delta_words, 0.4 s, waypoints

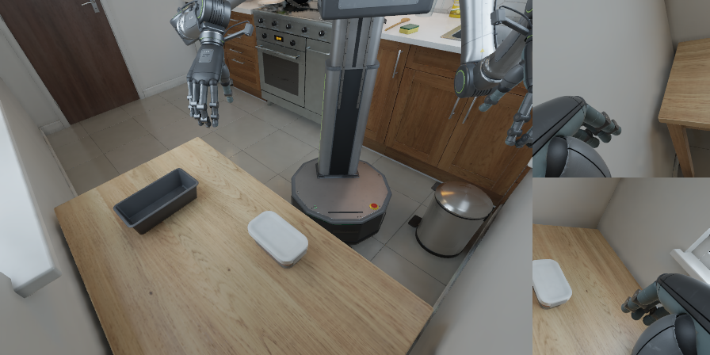R -152 371 700, 4 100 -2, -25 -1 -97, 114, tips 18 -13 147, 25 124 148, 5 125 149, -15 125 145, -33 123 122. L 500 358 538, -17 98 4, 11 -2 99, 114, tips 18 13 147, 25 -124 148, 5 -124 149, -15 -125 145, -33 -123 122. Camera 680, -5 67 74, 100 7 0

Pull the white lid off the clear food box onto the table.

R right 82 up 15 near 155 tipnear 2 cw 20 tipright 3 L left 147 near 70 tipaway 3 cw 5 tipleft 17
